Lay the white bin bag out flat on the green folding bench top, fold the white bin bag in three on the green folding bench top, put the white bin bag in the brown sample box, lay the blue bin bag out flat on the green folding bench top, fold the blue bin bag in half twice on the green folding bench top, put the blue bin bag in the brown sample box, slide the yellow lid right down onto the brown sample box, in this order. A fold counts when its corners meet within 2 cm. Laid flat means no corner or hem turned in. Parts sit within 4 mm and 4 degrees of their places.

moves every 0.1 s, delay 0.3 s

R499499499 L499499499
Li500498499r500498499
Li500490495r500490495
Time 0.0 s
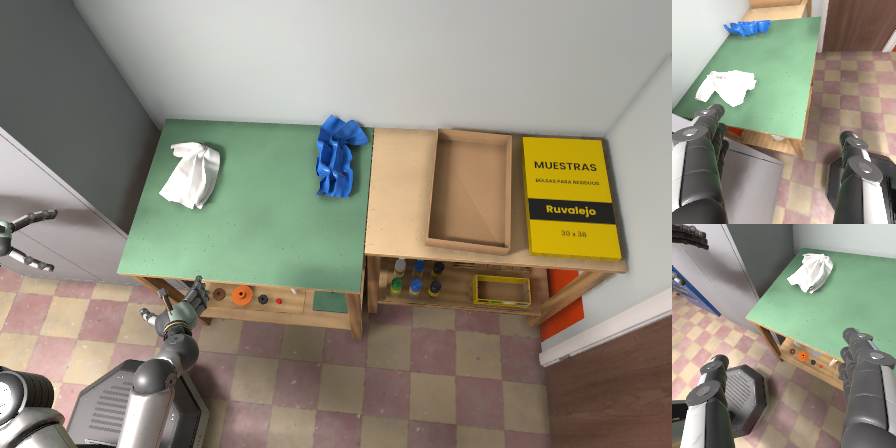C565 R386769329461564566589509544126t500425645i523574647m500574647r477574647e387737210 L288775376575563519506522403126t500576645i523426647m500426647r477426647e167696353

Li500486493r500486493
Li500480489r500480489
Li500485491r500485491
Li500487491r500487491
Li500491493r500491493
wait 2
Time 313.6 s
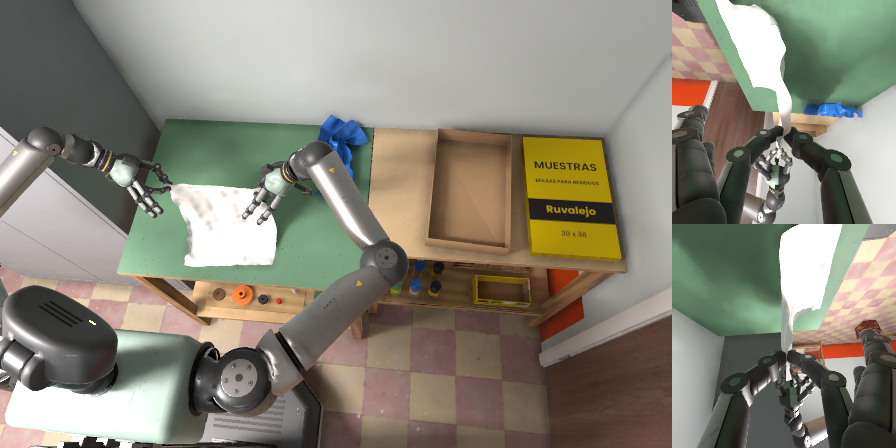C565 R433772406430571509488500401000t500495646i523588640m500509648r477588640e514720329 L365772414570571492512500599000t500508645i523412640m500493649r477411640e276721354

hold
hold
hold
hold
hold
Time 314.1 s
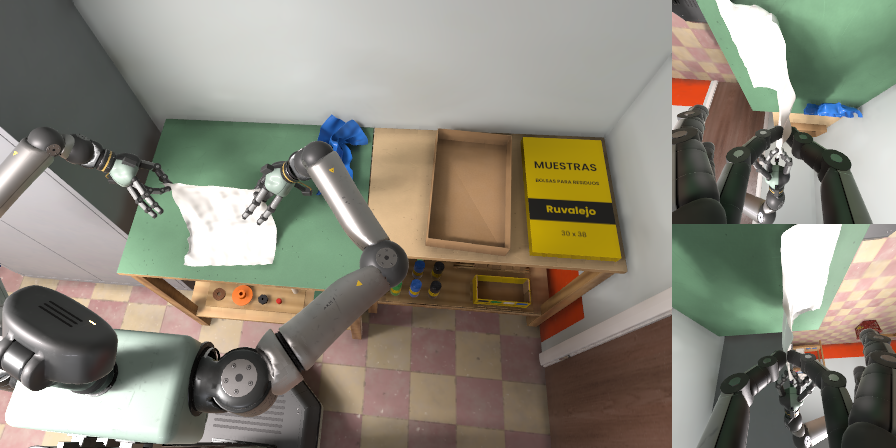C565 R433772406430571509488500401000t500495646i523588640m500509648r477588640e514720329 L365772414570571492512500599000t500508645i523412640m500493649r477411640e276721354

hold
hold
hold
hold
hold
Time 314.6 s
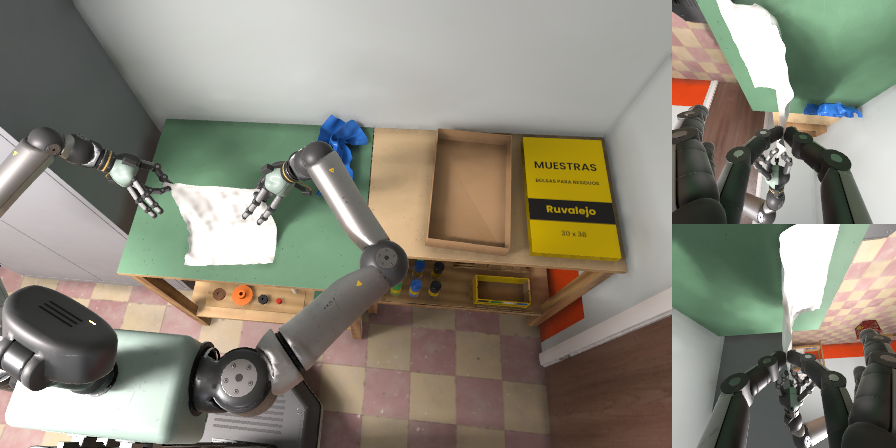C565 R433772406430571509488500401000t500495646i523588640m500509648r477588640e514720329 L365772414570571492512500599000t500508645i523412640m500493649r477411640e276721354

hold
R500501498500498500500 L499501494500499500500
R500503495500497500500 L498503487500497500500
R498505488501496500500 L497505478501495500500
R497508480503495500500 L496507468502495499500
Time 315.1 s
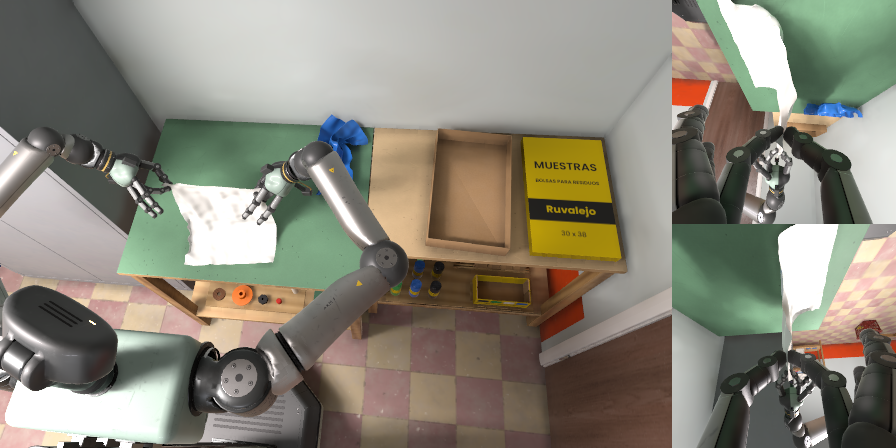C565 R433772406430571509488500401000t500495646i523588640m500509648r477588640e514720329 L365772414570571492512500599000t500508645i523412640m500493649r477411640e276721354

R496509470504496500500 L495508462504497499500e473507472
R496509463504498500500 L495509458505498500500e474504471
R496510460505500500500 L495510458505499499500e476503470
R496513460506500500500 L495512459506500499500
R496517462507500499500 L495516462506501500500
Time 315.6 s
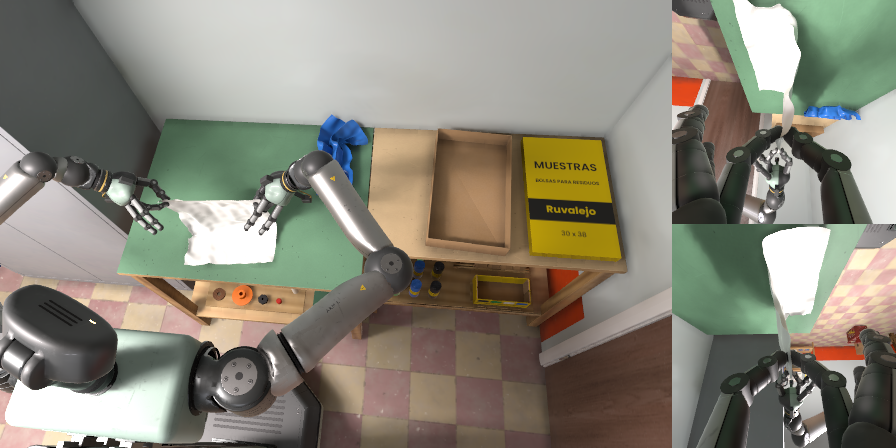C565 R432776397429571506495503400000t500495646i523588640m500509648r477588640e517722324 L364776401571571499505496600000t500508645i523412640m500493649r477411640e265725343

R496520464507500499500 L495521464507500499500
R496523465507499500500 L495524464507500499500
R496525466508499500500 L495525465508500500500t500494498
R496529468509500500500 L496528469509500499500
R497531471509500500500 L496531471508500499500
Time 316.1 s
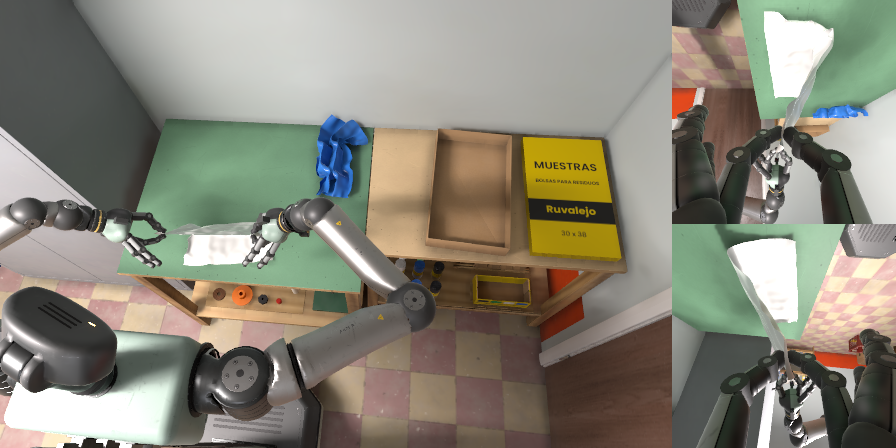C565 R430785376430570514495515401000t500495646i523588640m500509648r477588640e527727307 L362784379571570508504484599000t500508645i523412640m500493649r477411640e253727326

R498531476508500500500m500489496 L497531475508500500500
R498532479508500499500m500490496 L497531479508500500500
R498524485505500500500r500499500 L498524486505500499500
R499516492502500500500 L499517492m500512494
R501507503497500500500 L500507503497500500500
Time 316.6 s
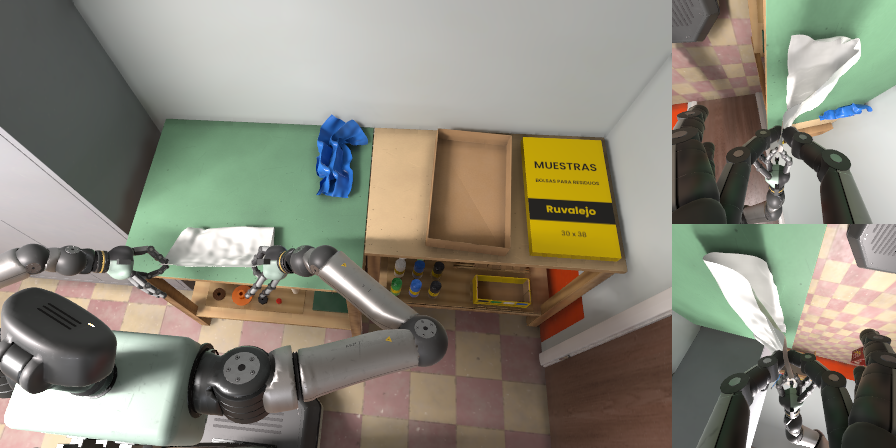C565 R428799361430567524496529405000t500495645i523588640m500509648r477588640e531732292 L360799364572568518504471596000t500508645i523412640m500493649r477411640e247728312

R502500512491500501500r500501500 L501500512491500501500m500512495
R503497520487500501500e493499529 L503497520487500501500
R503496524485500501500 L503496524485500501500
R503494523486500500500 L503495523486501501500
R502494519488500500500 L503494519488501501500e513503526
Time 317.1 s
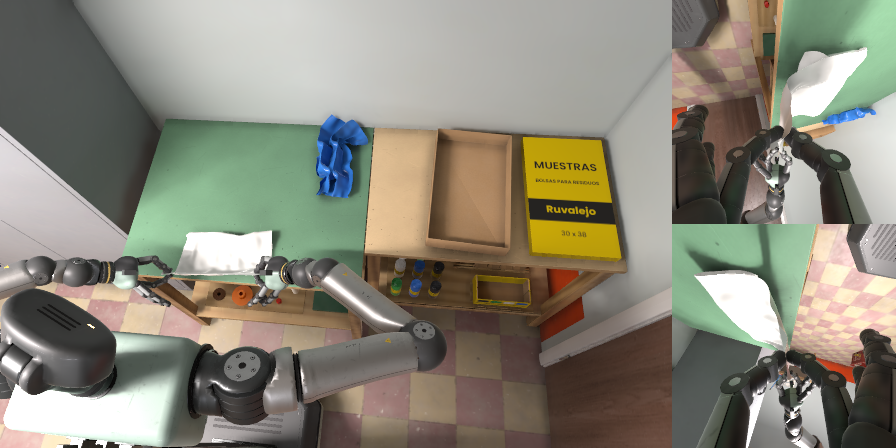C565 R428808359430567524496529404000t500495645i523588640m500509648r477588640e531735292 L360808362572567518504471596000t500507645i523412640m500493649r477411640e248731313

R501494513491500500500 L502495513491500501500e510499520
R501496507495500500500 L501497507495500501500
R500498503498500500500 L501497503
L500498500
hold
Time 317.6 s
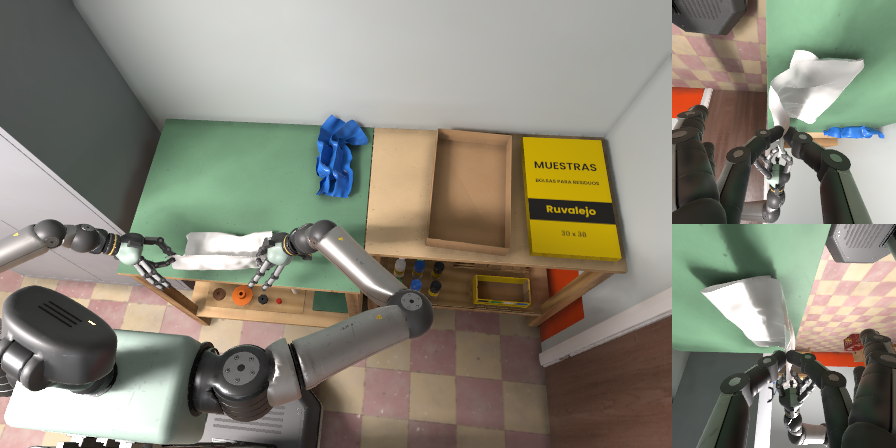C565 R429806370429571507496505400000t500495646i523588640m500509648r477588640e526734307 L361806373571571501504495600000t500508645i523412640m500493649r477411640e254733326

hold
L500500499
hold
hold
hold
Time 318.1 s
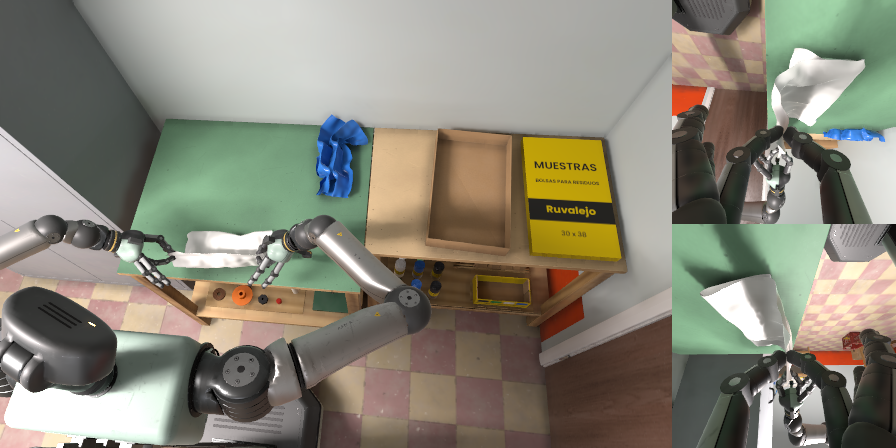C565 R429806371430571506496504400000t500495646i523588640m500509648r477588640e525734309 L361806374571571499505496600000t500508645i523412640m500493649r477411640e255733328

hold
hold
hold
hold
hold
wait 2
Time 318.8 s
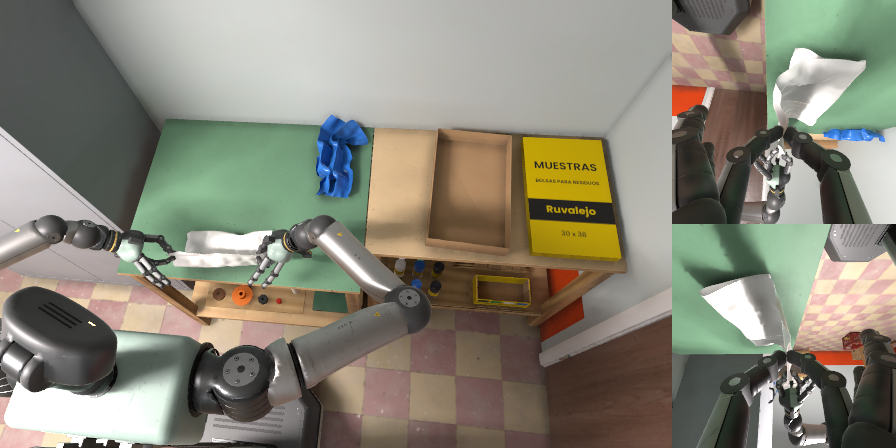C565 R429806371429571506496504400000t500495646i523588640m500509648r477588640e525734309 L361806374571571499505496600000t500508645i523412640m500493649r477411640e255733328

hold
hold
hold
hold
hold
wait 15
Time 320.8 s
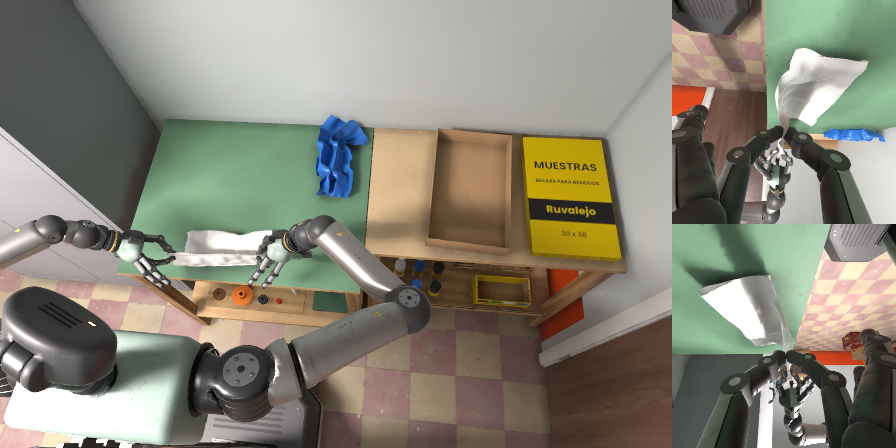C565 R429806371429571506496504400000t500495646i523588640m500509648r477588640e525734309 L361806374571571499505496600000t500508645i523412640m500493649r477411640e255733328

hold
hold
hold
hold
hold
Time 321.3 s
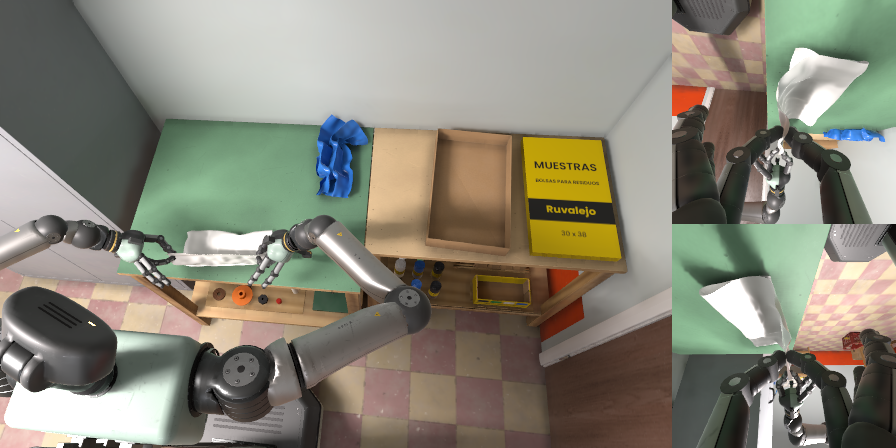C565 R429806371429571506496504400000t500495646i523588640m500509648r477588640e525734309 L361806374571571499505496600000t500508645i523412640m500493649r477411640e255733328

hold
hold
hold
hold
hold
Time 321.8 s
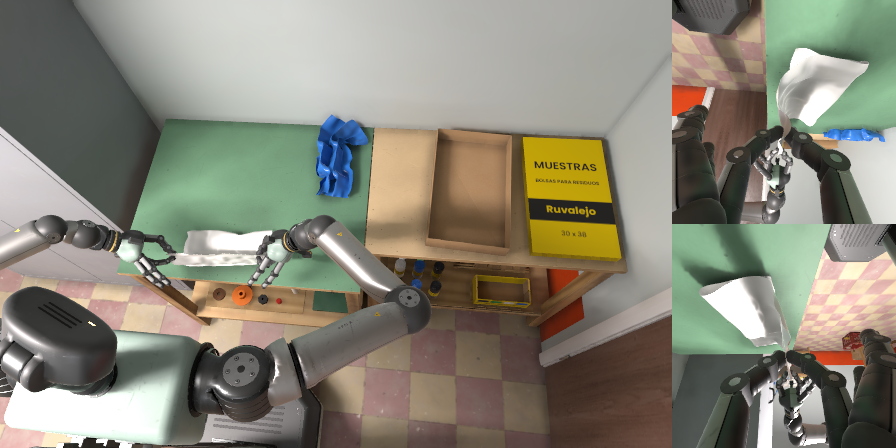C565 R429806371429571506496504400000t500495646i523588640m500509648r477588640e525734309 L361806374571571499505496600000t500508645i523412640m500493649r477411640e255733328

hold
hold
hold
hold
hold
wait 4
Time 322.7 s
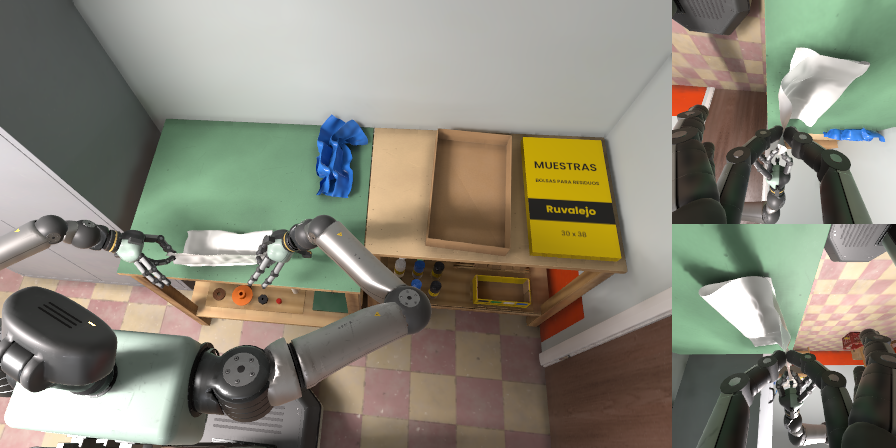C565 R429806371429571506496504400000t500495646i523588640m500509648r477588640e525734309 L361806374571571499505496600000t500508645i523412640m500493649r477411640e255733328

hold
hold
hold
hold
hold
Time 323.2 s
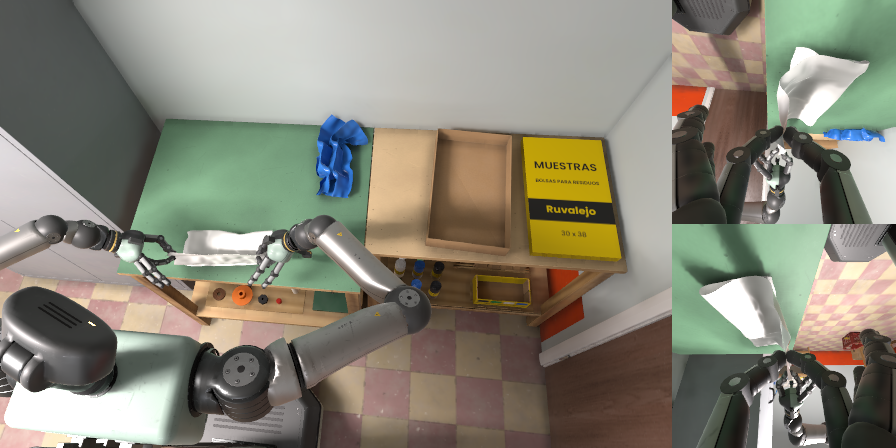C565 R429806371429571506496504400000t500495646i523588640m500509648r477588640e525734309 L361806374571571499505496600000t500508645i523412640m500493649r477411640e255733328

hold
hold
hold
hold
hold
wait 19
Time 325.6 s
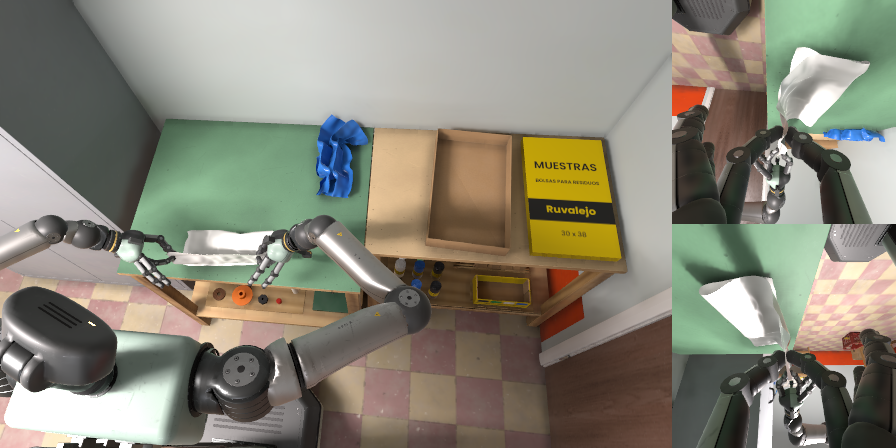C565 R429806371429571506496504400000t500495646i523588640m500509648r477588640e525734309 L361806374571571499505496600000t500508645i523412640m500493649r477411640e255733328

hold
hold
hold
hold
hold
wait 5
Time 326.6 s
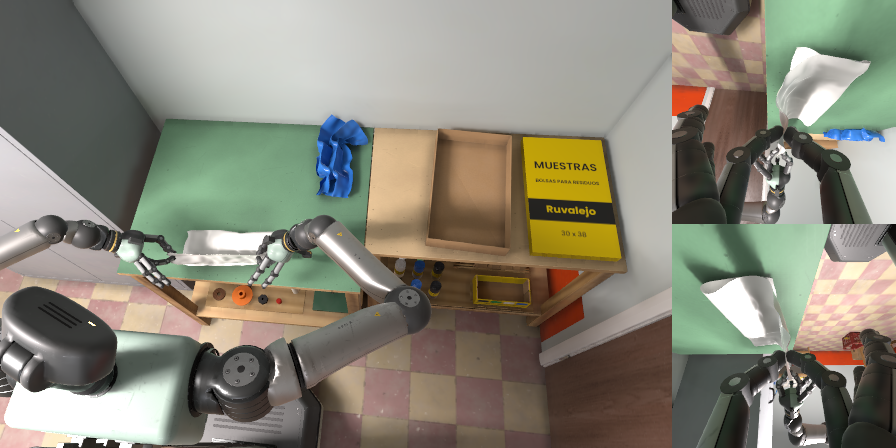C565 R429806371429571506496504400000t500495646i523588640m500509648r477588640e525734309 L361806374571571499505496600000t500508645i523412640m500493649r477411640e255733328

hold
hold
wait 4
R501500502499500500500 L500500502499499500500
R501500507 L500500507
R501501515498499500500 L501502514498500500500
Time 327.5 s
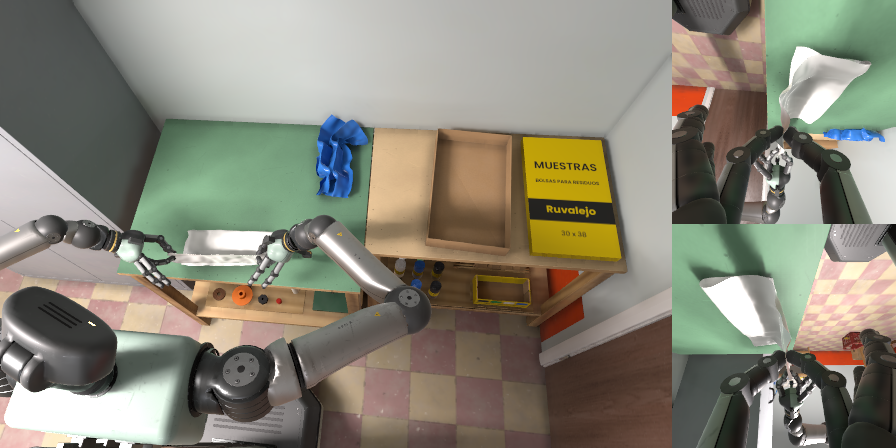C565 R429806371429571506496504400000t500495646i523588640m500509648r477588640e525734309 L361806374571571499505496600000t500508645i523412640m500493649r477411640e255733328

R501503521497499500500 L501503519496500500500
R501506525496500500500 L501506524496499500500
R502508527495500500500 L502508526496500500500
R502511526495500501500 L502511526495500500500
R502514524495500500500 L502514524495500501500
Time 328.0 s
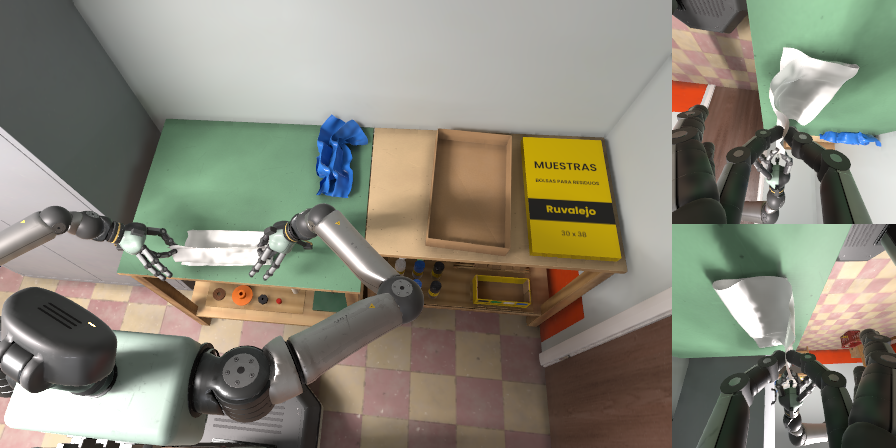C565 R429807379429571502497500400000t500495646i523588640m500509648r477588640e522735315 L361807381571571497504501600000t500508645i523412640m500493649r477411640e258734332

R501517520496500500500 L502518520496500501500
R501519517496500500500 L501520517496500500500
R501521514496501500500 L501521513496499500500
R500520511496501500500 L501520510496499501500
R500519507497500500500 L500519507497500501500
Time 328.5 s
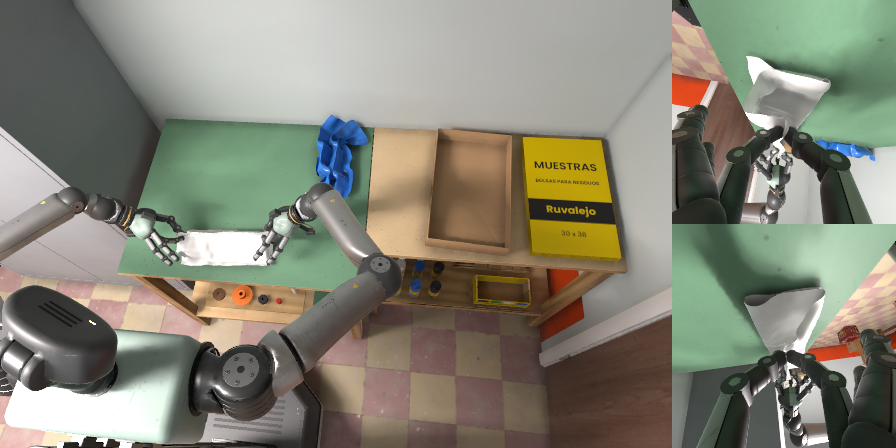C565 R430816392429570495497490401000t500495646i523588640m500509648r477588640e512738328 L362816395571570490504510599000t500508645i523412640m500493649r477411640e267739343

R500516504498500500500 L500516505498500500500
R501512502498500499500 L500511502498500500500
R500506501 L500506501
R500502500 L500503500
hold
